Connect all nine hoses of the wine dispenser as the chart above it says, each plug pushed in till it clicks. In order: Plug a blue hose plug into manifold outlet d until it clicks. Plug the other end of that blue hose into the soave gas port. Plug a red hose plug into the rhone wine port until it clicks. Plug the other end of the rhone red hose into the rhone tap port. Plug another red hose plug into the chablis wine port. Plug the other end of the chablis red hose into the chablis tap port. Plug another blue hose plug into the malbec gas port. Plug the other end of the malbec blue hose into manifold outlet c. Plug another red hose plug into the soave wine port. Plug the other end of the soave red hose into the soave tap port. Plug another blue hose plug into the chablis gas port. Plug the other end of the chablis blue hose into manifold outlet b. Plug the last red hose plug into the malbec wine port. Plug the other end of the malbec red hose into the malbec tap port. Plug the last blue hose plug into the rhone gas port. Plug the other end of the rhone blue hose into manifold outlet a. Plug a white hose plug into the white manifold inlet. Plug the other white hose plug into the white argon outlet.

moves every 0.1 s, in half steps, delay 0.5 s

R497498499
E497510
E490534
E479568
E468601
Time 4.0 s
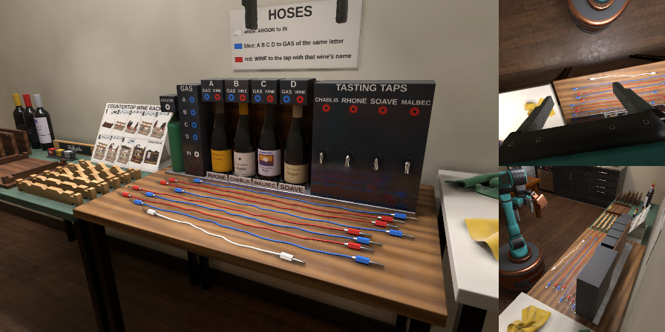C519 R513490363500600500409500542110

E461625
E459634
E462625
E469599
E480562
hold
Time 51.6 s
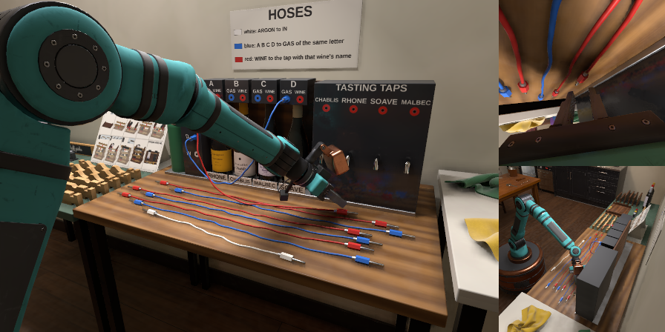C519 R560596452576564514485497599026

R504502504512528498500
R502506504512526497500
R502518504508520499500
R500528502506512499500
R500532500
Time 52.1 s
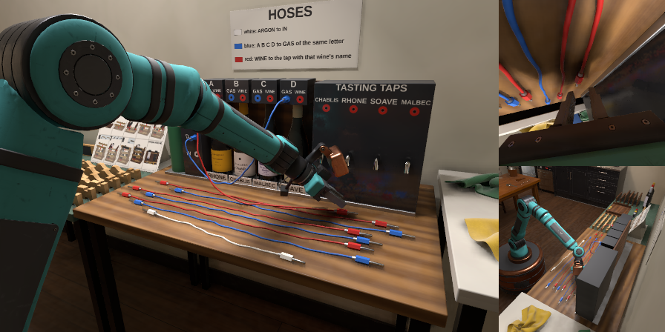C519 R561597453577563506503488599026

R498530498
hold
R498510498
hold
hold
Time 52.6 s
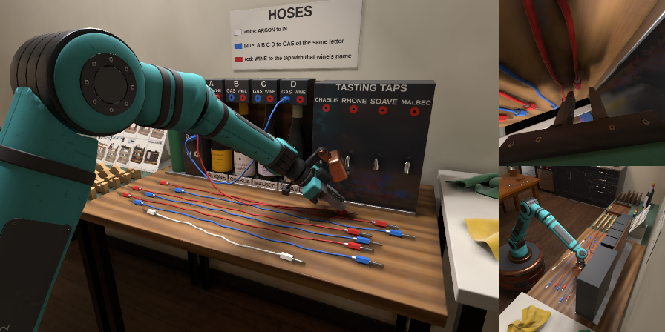C519 R562600453578563499517481597026

R498498498500500500474
hold
hold
hold
hold
hold
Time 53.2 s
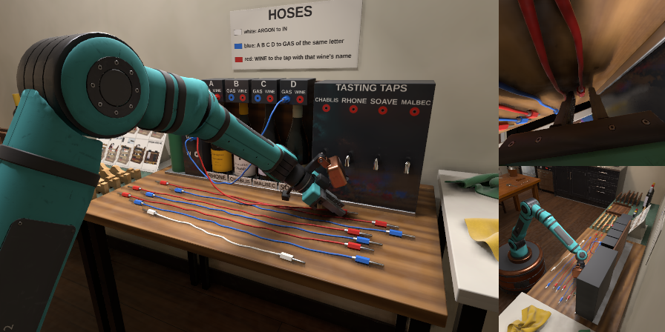C519 R561604453578563498517481597026

R495470493
R489442482498498500500
R476414458496494501500
R464402433492488501500
R455404414490484502500
R449406403486482502500
R445410398486480502500
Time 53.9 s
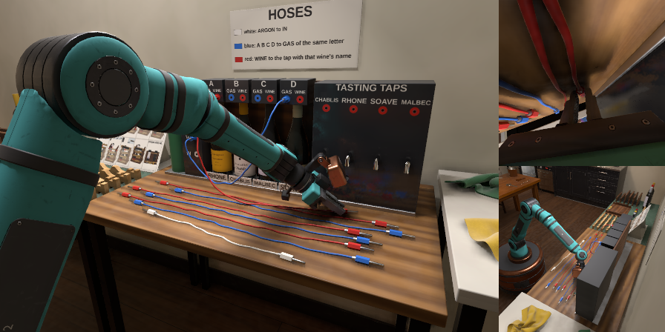C519 R561602453578563498517481597014

R444412395484480502500
R445410396484478501500
R446410398484478501500
R453404410486472500500
R462400429488466500500
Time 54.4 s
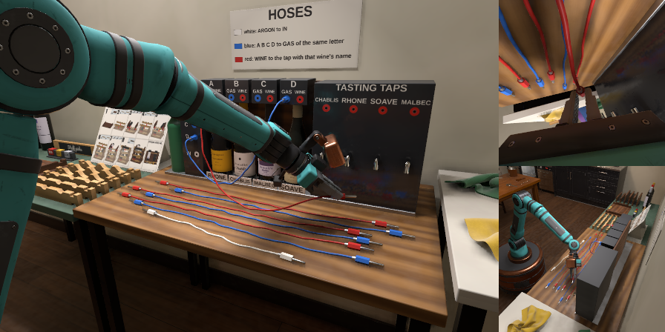C519 R554584439577563502508487599014

R478400463492458500500
R493404491496454498500
R506410515500450498500
R510412525500450498500
R512412529500450500500
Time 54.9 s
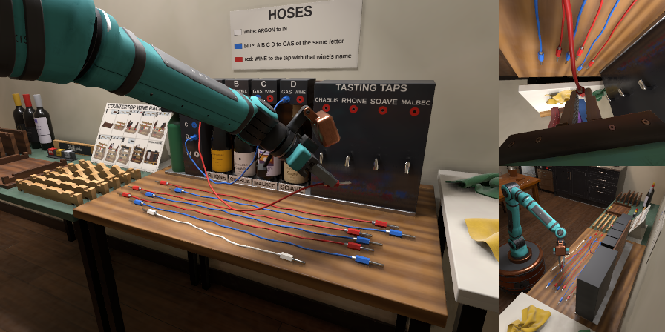C519 R543566419576564508491498600014

R513414531500450500500
R516418536502450501500
R521424544503450499500
R527438556501450498500
R534452571501452498500
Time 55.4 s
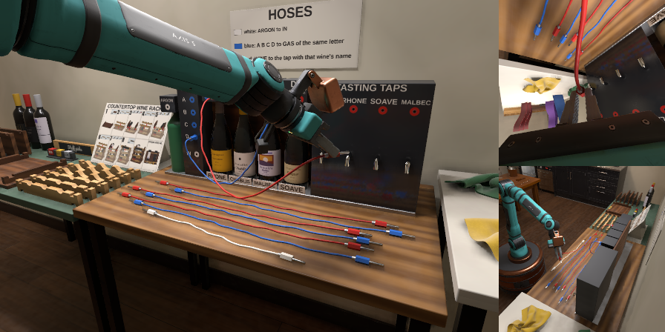C519 R543546419569564532457501590014

R543470588501454498500
R547484600503458497500
R550498605503464497500
R549508601503468498500
R541512586503476500500
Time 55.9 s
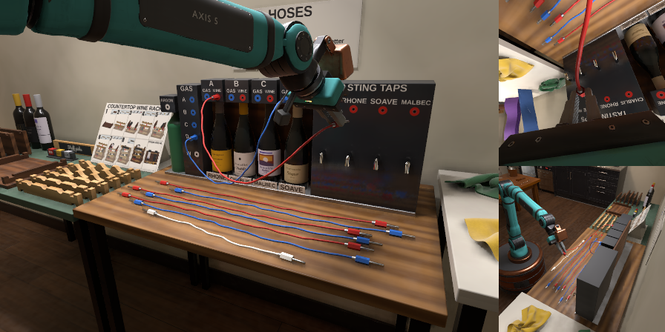C519 R547533427556565552432501573014

R532510568503482501500
R520506546502488499500
R511502528502492499500
R504498516
hold
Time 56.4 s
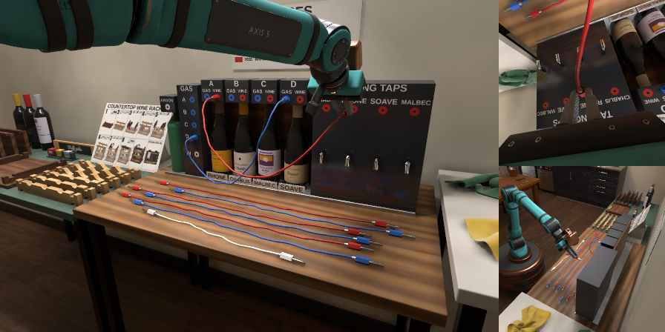C519 R557532447541564565415501552014

hold
hold
hold
hold
hold
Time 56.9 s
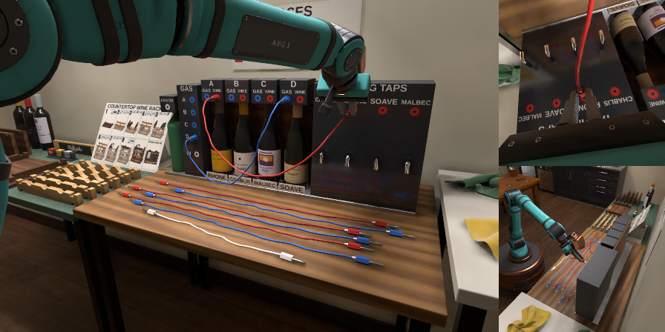C519 R561534455536563569411500546014

R504496507500498500500
R510494515502496499500
R515494524
R516494528
R512496530
R513496531
